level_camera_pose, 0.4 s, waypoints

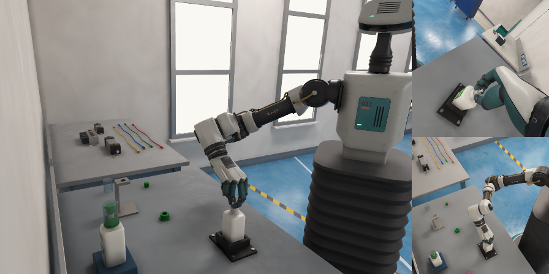R 94 410 750, 4 100 -6, 60 -8 -80, 7, tips 15 34 124, 24 56 125, 6 56 125, -10 43 56, -22 42 51. Base. Camera 1375, 1 28 96, 100 -2 0
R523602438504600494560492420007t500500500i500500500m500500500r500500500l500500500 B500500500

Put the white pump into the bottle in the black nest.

R523602437504600494560492420013t500497500i500503500m500503500r500499501l501500500
